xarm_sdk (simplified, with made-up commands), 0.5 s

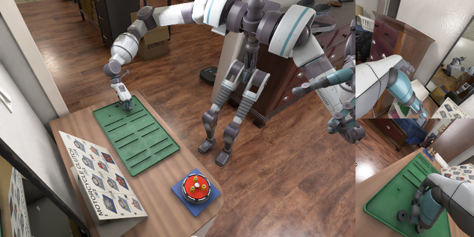R 633 -436 7, 17 -1 -99, 20 98 2, 8, tips 24 36 133, 26 76 135, 9 54 84. L 598 407 557, 67 -50 -54, -64 -76 -9, 119, tips 21 13 152, 30 -130 154, 6 -130 154. Base. Camera 1135 363 899, -54 -41 -73, -64 76 5
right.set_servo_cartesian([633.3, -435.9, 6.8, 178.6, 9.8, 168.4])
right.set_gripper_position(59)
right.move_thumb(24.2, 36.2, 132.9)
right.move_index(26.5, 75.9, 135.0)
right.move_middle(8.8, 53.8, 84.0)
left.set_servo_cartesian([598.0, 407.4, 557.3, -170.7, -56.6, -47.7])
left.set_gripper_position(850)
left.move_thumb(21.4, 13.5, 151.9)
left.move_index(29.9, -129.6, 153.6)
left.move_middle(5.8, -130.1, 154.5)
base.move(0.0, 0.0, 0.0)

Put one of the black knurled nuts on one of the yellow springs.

right.set_servo_cartesian([642.3, -388.1, 62.0, 178.6, 9.9, 167.1])
right.set_gripper_position(0)
right.move_thumb(24.3, 40.3, 131.9)
right.move_index(27.5, 71.9, 134.0)
right.move_middle(8.8, 54.7, 79.7)
left.set_servo_cartesian([597.9, 407.5, 557.4, -170.7, -56.6, -47.7])
